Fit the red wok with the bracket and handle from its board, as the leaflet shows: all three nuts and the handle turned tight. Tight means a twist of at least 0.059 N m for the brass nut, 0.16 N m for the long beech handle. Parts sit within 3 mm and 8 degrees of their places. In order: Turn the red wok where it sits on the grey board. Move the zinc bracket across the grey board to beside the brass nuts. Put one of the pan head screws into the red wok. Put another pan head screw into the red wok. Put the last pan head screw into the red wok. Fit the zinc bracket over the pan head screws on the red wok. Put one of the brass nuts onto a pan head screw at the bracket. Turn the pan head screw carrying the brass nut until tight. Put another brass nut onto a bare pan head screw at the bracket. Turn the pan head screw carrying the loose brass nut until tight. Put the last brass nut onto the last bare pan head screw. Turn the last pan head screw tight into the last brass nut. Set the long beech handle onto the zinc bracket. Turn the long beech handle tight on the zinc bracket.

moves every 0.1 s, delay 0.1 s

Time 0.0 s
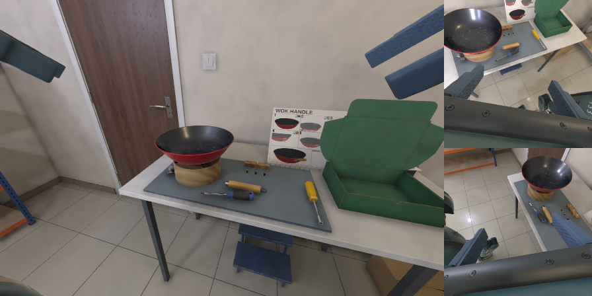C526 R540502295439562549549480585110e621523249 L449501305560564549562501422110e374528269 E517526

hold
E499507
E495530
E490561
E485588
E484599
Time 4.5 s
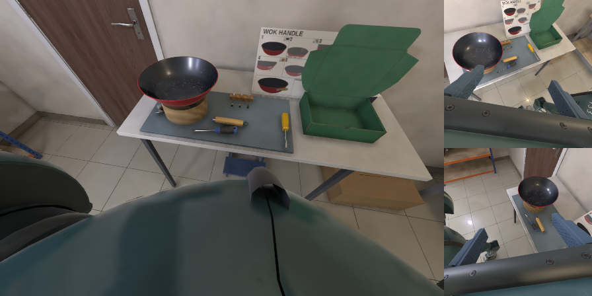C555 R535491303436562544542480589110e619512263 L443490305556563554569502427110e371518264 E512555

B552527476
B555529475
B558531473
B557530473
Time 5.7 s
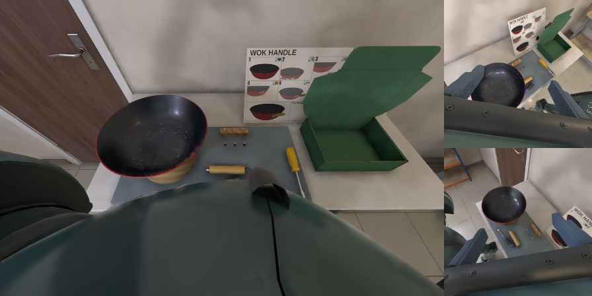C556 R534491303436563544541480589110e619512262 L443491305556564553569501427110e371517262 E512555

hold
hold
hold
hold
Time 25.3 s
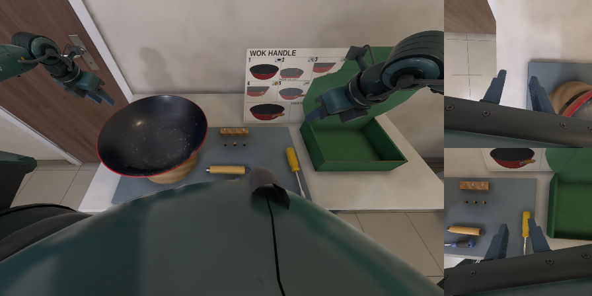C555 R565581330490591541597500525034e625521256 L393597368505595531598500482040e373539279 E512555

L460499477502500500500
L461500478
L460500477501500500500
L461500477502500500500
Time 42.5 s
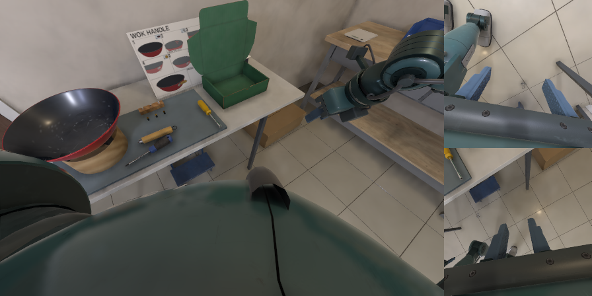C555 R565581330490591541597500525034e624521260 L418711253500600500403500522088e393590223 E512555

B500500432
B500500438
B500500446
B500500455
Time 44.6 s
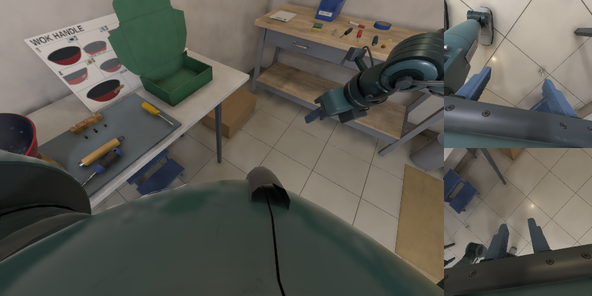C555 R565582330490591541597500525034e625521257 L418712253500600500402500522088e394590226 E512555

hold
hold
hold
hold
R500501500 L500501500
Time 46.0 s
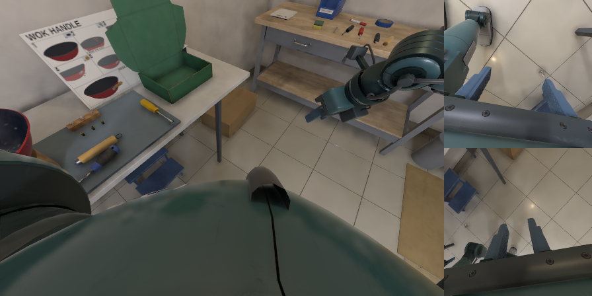C555 R565581330490591541597500525034e625522256 L418711253500600500402500522088e393590226 E512555

L490503509501500503484
L484506514502500504500
L480507518503500505485
L478508520503500506500
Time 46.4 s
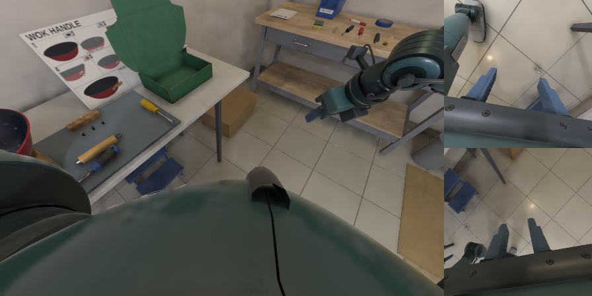C555 R565581330490591541597500525034e625522256 L412713257495600503403495522066e394591228 E512555

L477508520503501506485
L477508521503501506500
L478507520503500506491
L482506516503500505500
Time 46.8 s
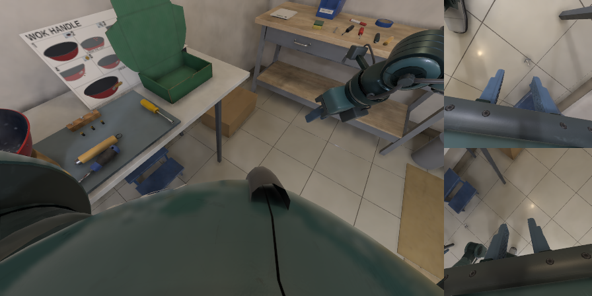C555 R565581330490591541597500525034e625522257 L403716266487599507404485522042e396594232 E512555

L487505511502500504500
L494502506
hold
L499500500
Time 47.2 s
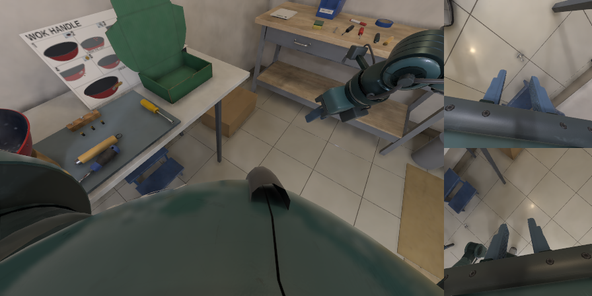C555 R565581330490591541597500525034e625522256 L398718270482598510404481522040e397596234 E512555

hold
hold
R500502500 L501502500
R500505500e500504500 L500505500e500505500
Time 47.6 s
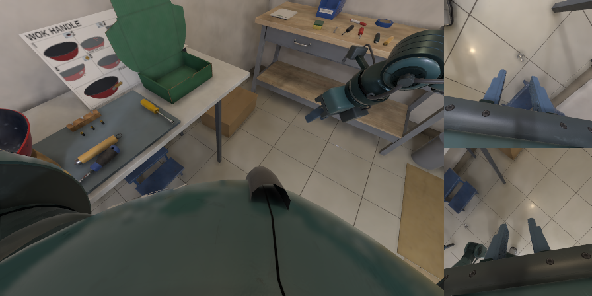C555 R565581330490591541597500525034e625522257 L398718270482598510404480522040e397596234 E512555

R500509500e500508500 L500508500e499509499
R500512500e500512500 L500512500e499512499
R500514500e500515500 L500515500e500515500
R500518500e500519500 L500518500e500518500
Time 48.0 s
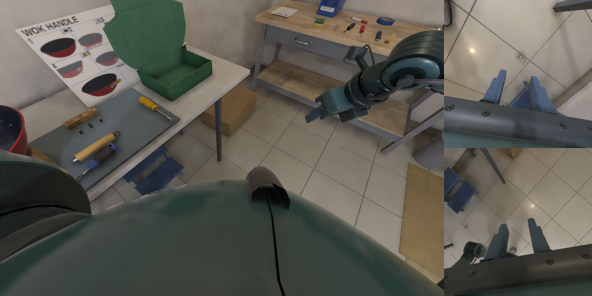C555 R565581330490591541597500525034e625520257 L398718270482598510404480522040e398595234 E512555

R500522500e500521500 L500521500e500521500
R500525500e500523500 L500524500e502524501
R500527500e500524501 L500527500e504525502
R500523500e500522500 L500524500e502523501
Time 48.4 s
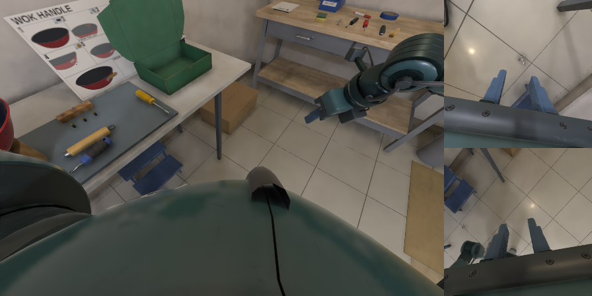C555 R565582330490591541597500525034e625521257 L398719270482598510404480522040e398596234 E512555

R500521500e500521500 L500522500e500521500
R500522500e500522500 L500522500e500522500
R500522500e500522500 L500522500e500522500
R500522500e500522500 L501521500e500521500
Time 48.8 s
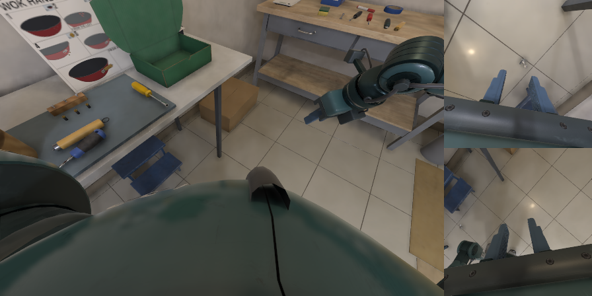C555 R565583330490591541597500525034e625521257 L398720270482598509404480522040e399596235 E512555

R500520500e500521500 L500520500e499520499
R500521500e500521500 L500521500e499521500
R500521500e500521500 L500522500e500521500
R500521500e500521500 L500521500e500521500
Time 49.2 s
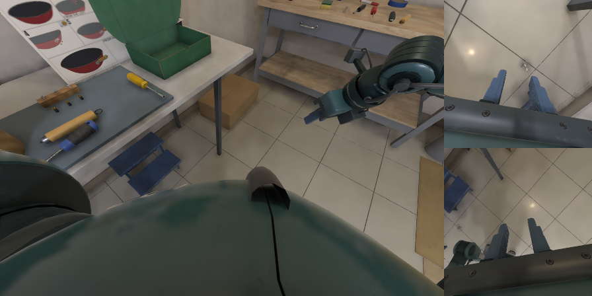C555 R565583330490591541597500525034e625521257 L398719270482598509404480522040e399596235 E512555

R500521500e500521500 L500521500e500521500
R500521500e500521500 L500521500e500521500
R500520500e500521500 L500520500e500520499
R500520500e500520500 L500519500e499520499
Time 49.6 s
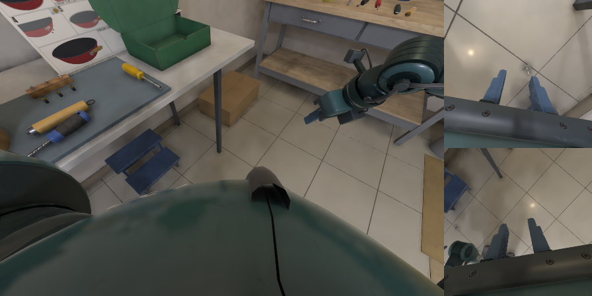C555 R565583330490591541597500525034e625521257 L398720270482598510404480522040e399596235 E512555

R500521500e500521500 L500521500e500521500
R500521500e500522500 L500522500e500521500
R500522500e500522500 L500522500e501522500
R500522500e500521500 L500521500e500521500
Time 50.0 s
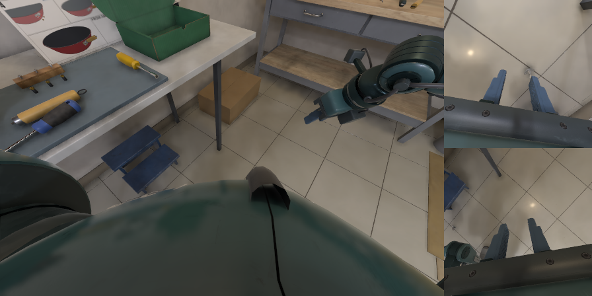C555 R565583330490591541597500525034e625521257 L398720270482598510404480522040e399596235 E512555

R500520500e500520500 L500520500e499520500
R500520500e500521500 L500521500e500521500
R500520500e500521500 L500521500e500521500
R500521500e500521500 L501521501e500521500
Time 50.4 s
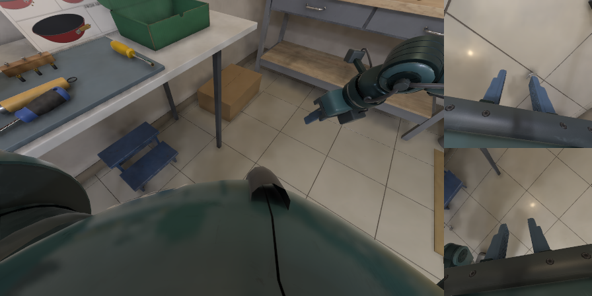C555 R565583330490591541597500525034e625521257 L398720270482598509404480522040e399596234 E512555

R500522500e500521500 L500521500e500521500
R500522500e500521500 L500521500e500521500
R500521500e500521500 L500521500e500520500
R500520500e500521500 L500521500e499521500
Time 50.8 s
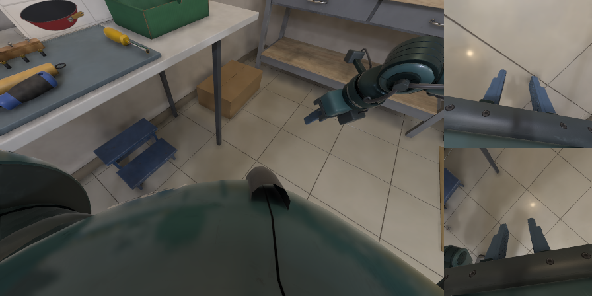C555 R565583330490591541597500525034e625521257 L398720270482598510404480522040e399596235 E512555

R500521500e500522500 L500521500e499521499
R500522500e500522500 L500522500e500522500
R500522500e500521500 L500521500e500521500
R500521500e500521500 L500521500e500521500
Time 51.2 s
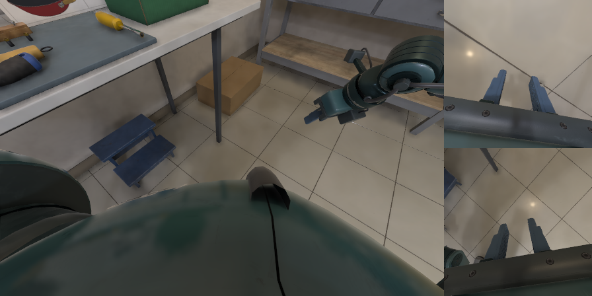C555 R565583330490591541597500525034e625521257 L398720270482598509404480522040e399596235 E512555

R500521500e500521500 L500521500e500521500
R500521500e500521500 L500521500e500521500
R500520500e500520500 L500520500e499520499
R500516500e500519499 L500516500e496518498
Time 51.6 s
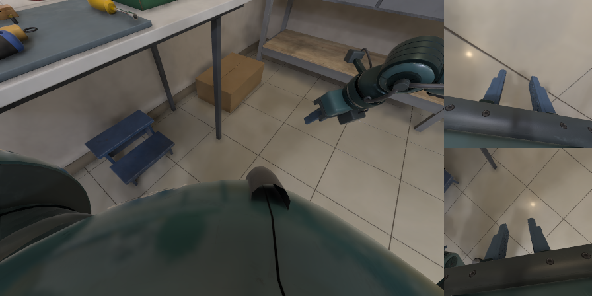C555 R565583330490591541597500525034e625521257 L398719270482598510404481522040e399596235 E512555

R500513500e500517499 L500513500e495515497
R500509500e500512499 L499509500e498510499
R500506500 L499506500e500506500
L500503500e501503501
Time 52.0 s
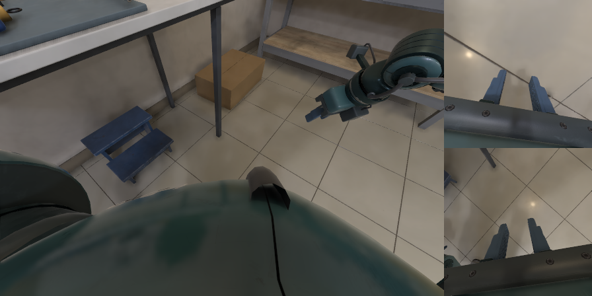C555 R565581330490591541597500525034e625521256 L398717270482598509404480522040e397596234 E512555

Le501501500
hold
hold
L500501500500509501500
L500500500498519503500
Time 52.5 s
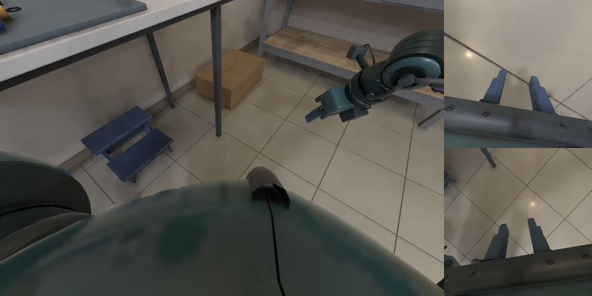C555 R565581330490591541597500525034e625521257 L398718270482598510404480522040e397596234 E512555

L499499501497531505500
L500499501496539505500
L500499501496542506500
L500499501496542506500
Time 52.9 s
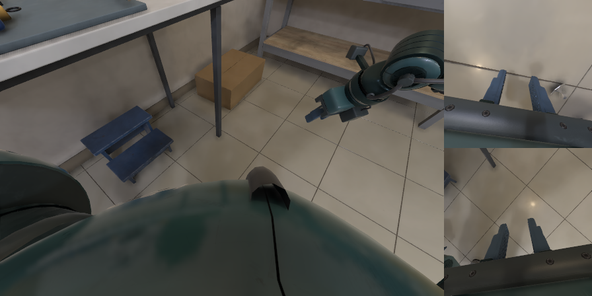C555 R565581330490591541597500525034e625521257 L398717270481597513423476560040e395595237 E512555

L500499501495543506500
L501499501495543506497
L501499502496543506500
L501499501496543506500
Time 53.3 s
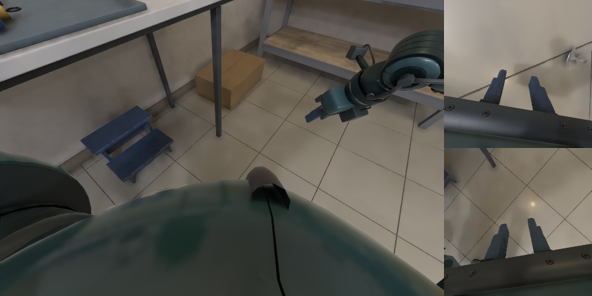C555 R565581330490591541597500525034e625521257 L398717271481596519477477595037e392593241 E512555

L501499500496542506500
L501499501496543506500
L501499500495543506500
L501499501495542506500
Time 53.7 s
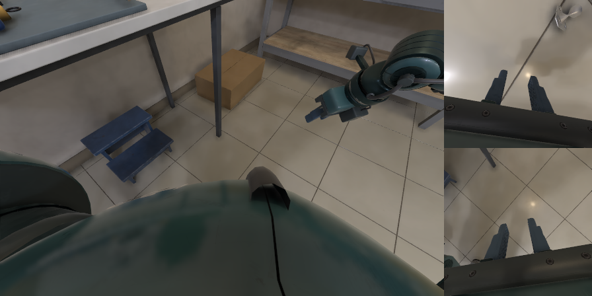C555 R565581330490591541597500525034e625521257 L399716271486596524541484590037e390591246 E512555

L502500500496542506500
L501500500496541506500
L501499500496534505500
L500499500497525503500
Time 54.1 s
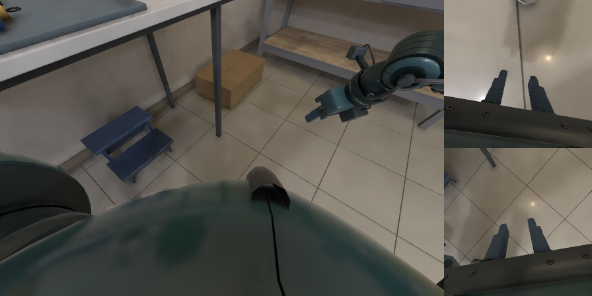C555 R565581330490591541597500525034e625521257 L399716271491597524587496549037e389590252 E512555

L500500499499513501500
hold
hold
hold
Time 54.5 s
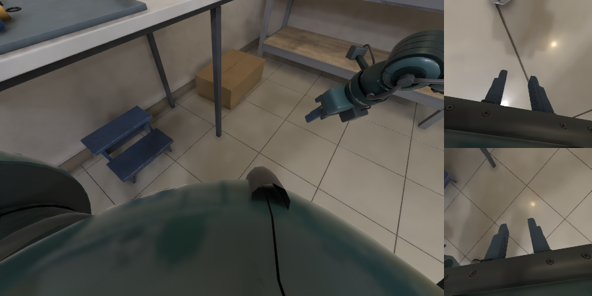C555 R565581330490591541597500525034e625521257 L399716271494597524596499527037e388589255 E512555

hold
B501501500
B501503500
B502505500
B503506500
B504507500
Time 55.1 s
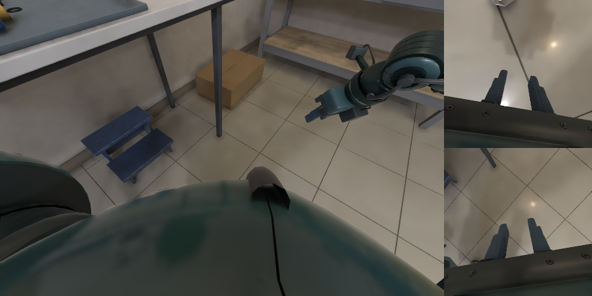C555 R565581330490591541597500525034e625522257 L399716271494597524596499527037e388589255 E512555

B504508500
B504510500
B505511500
B506512500
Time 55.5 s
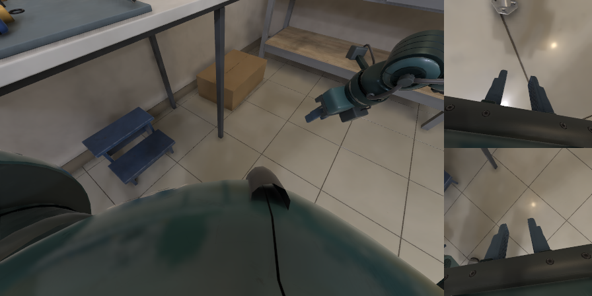C555 R565581330490591541597500525034e625522257 L399716271494597524596499527037e388589255 E512555

B506512500
B506513500
B506514500
B507515500
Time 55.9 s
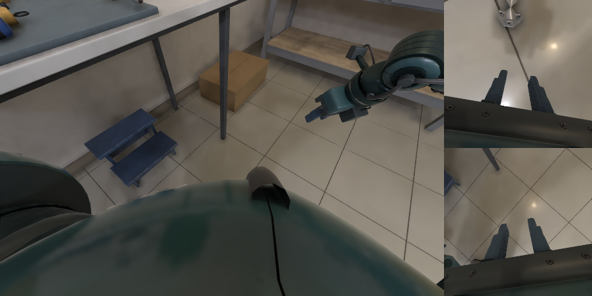C555 R565581330490591541597500525034e625522257 L399716271494597524596499527037e388589255 E512555

B507515500
B507515500
B507515500
B508515500
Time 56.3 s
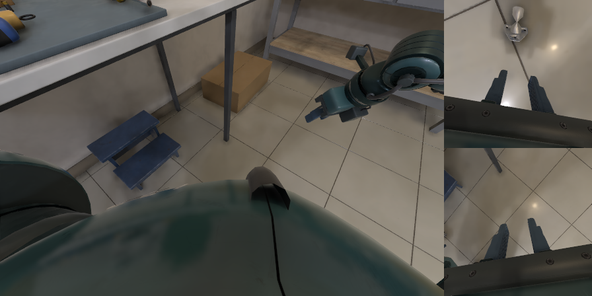C555 R565581330490591541597500525034e625522257 L399716271494597524596499527037e388589255 E512555

B507514500
B507514500
B506514500
B506513500
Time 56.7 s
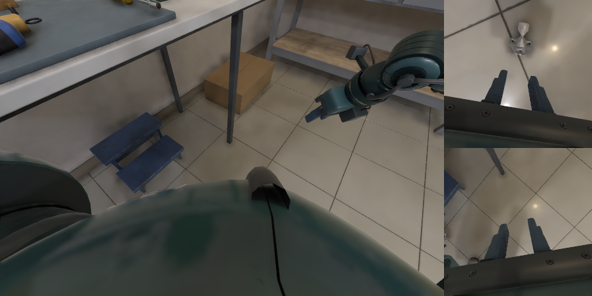C555 R565581330490591541597500525034e625522257 L399716271494597524596499527037e388589255 E512555

B506512500
B506511500
B505510500
B504509500
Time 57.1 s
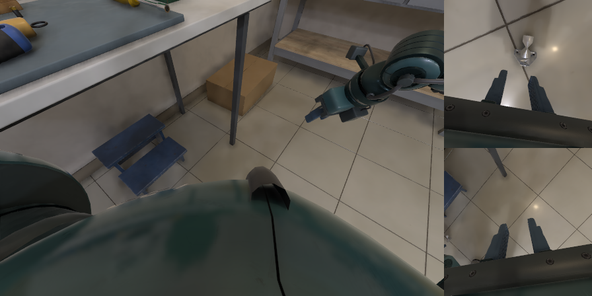C555 R565581330490591541597500525034e625521257 L399716271494597524596499527037e388589255 E512555

B504508500
B503507500
B502506500
B502504500
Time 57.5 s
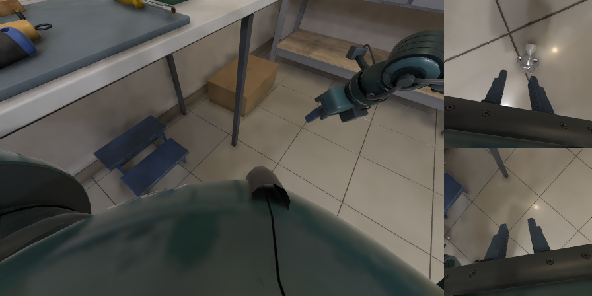C555 R565581330490591541597500525034e625521256 L399716271494597524596499527037e388589255 E512555

hold
hold
hold
hold
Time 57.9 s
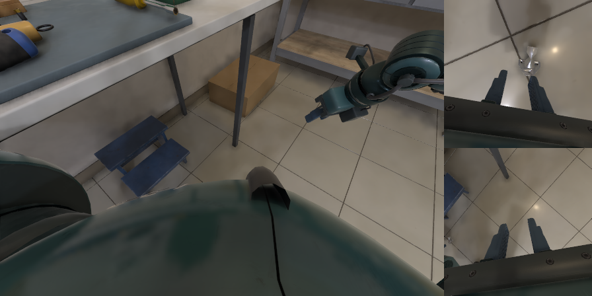C555 R565581330490591541597500525034e625522257 L399716271494597524596499527037e388589255 E512555

L501502505499499500500
L502505511499498500500
L502508517499496500500
L503510521498495500500
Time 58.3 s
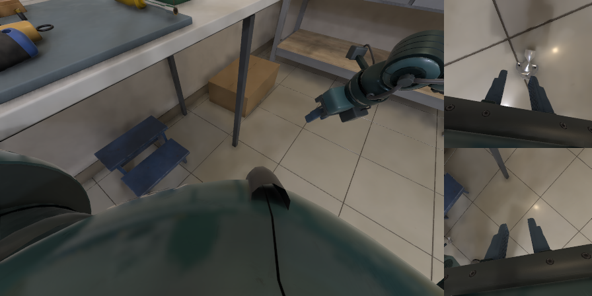C555 R565581330490591541597500525034e625521257 L400717274494597523596500529037e389590256 E512555

L503511522498495500500
L503511520498496499500
L501511513498497500500
L501511507
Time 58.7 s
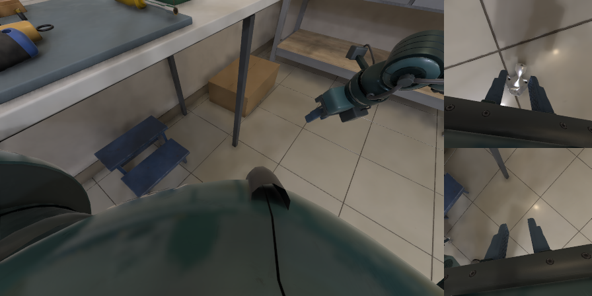C555 R565581330490591541597500525034e625521257 L401722283493598520593499536037e394594263 E512555

L500511503
L498511503
L499511503
L500511502
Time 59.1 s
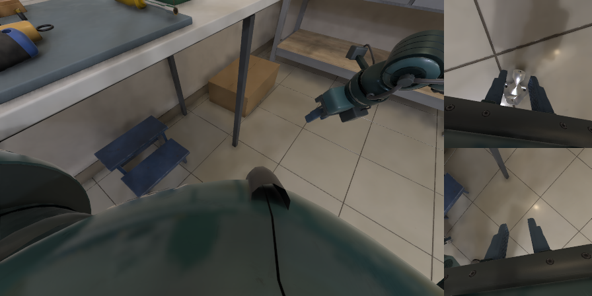C555 R565581330490591541597500525034e625521257 L401727285492598519593500537037e400598264 E512555

L499509501
L499506500
hold
hold
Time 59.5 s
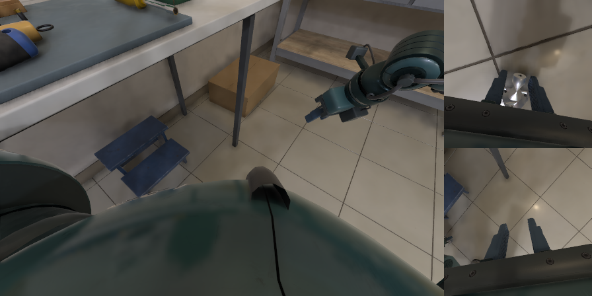C555 R565581330490591541597500525034e625521257 L400730285492598519593500537037e405602263 E512555

hold
L500500500500500500497
hold
L500500500500500500497
hold
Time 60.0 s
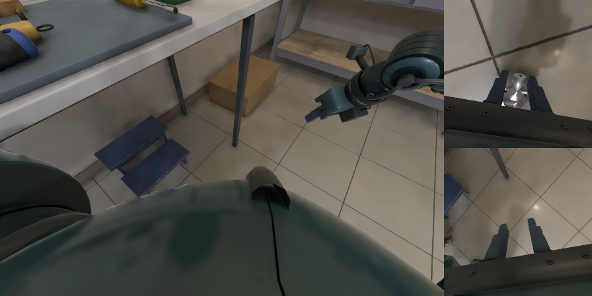C555 R565581330490591541597500525034e625521257 L400730285492598519593500537034e406602263 E512555

L500500500500500500497
hold
L500500500500500500497
hold
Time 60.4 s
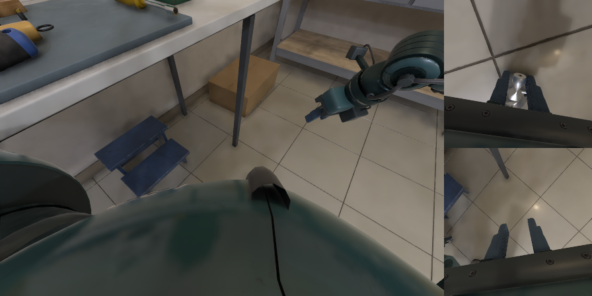C555 R565581330490591541597500525034e625521257 L400730285492598519593500537028e406602263 E512555

L500500500500500500497
hold
L500500500500500500497
hold
L500500500500500500497
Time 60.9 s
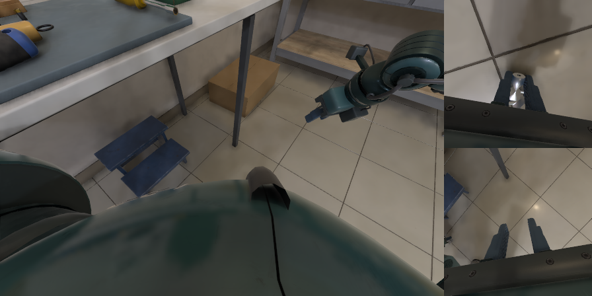C555 R565581330490591541597500525034e625521257 L400730285492598519593500537020e406602263 E512555

hold
hold
L500500500500500500497
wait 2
L502489500
L504478498
L503473496
L504473495
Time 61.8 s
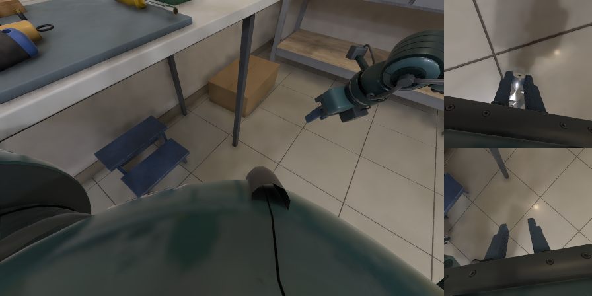C555 R565581330490591541597500525034e625522257 L401724285492598519593500537020e399598264 E512555

L504472496
L504474497
L503484498
hold
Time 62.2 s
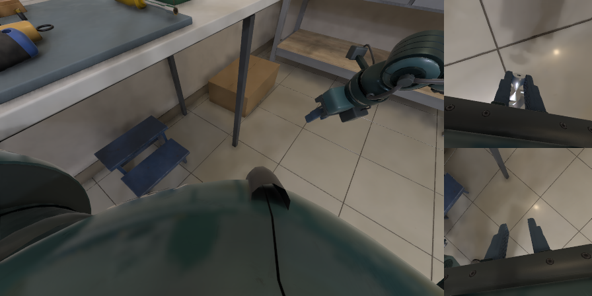C555 R565581330490591541597500525034e625522257 L403713283492598519593500537020e389588266 E512555

hold
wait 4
L499501501
hold
hold
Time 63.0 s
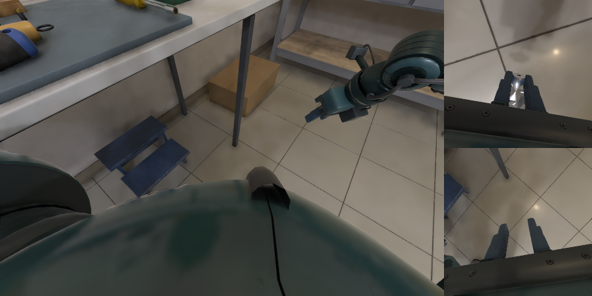C555 R565581330490591541597500525034e625521257 L403713283492598519593500537020e388587266 E512555

hold
B499499502
B497497509
B494493520
B491489531
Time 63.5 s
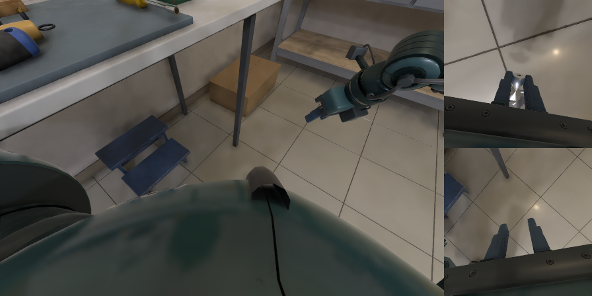C555 R565581330490591541597500525034e625521257 L403713283492598519593500537020e388587266 E512555

B487485541
B485482549
B482479558
B480477565
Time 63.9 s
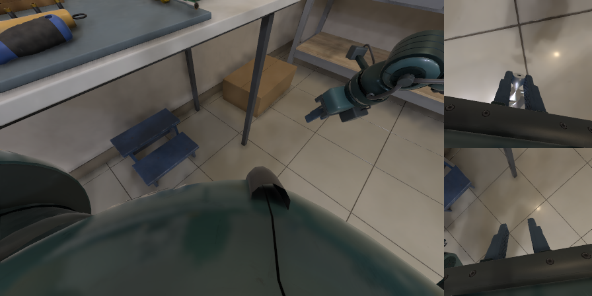C555 R565581330490591541597500525034e625522257 L403713283492598519593500537020e388587266 E512555

B479475571
B478472575
B477471577
B476471580
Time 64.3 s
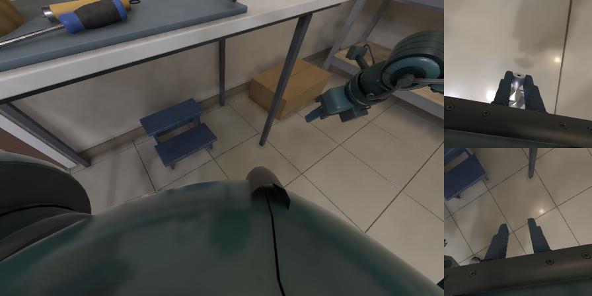C555 R565581330490591541597500525034e625521257 L403713283492598519593500537020e388587266 E512555

B477471580
B477471579
B478472576
B478473574
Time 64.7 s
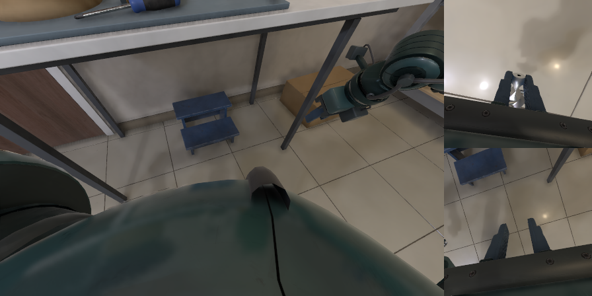C555 R565581330490591541597500525034e625521257 L403713283492598519593500537020e388587266 E512555

B480475568
B482478560
B484481554
B486484545
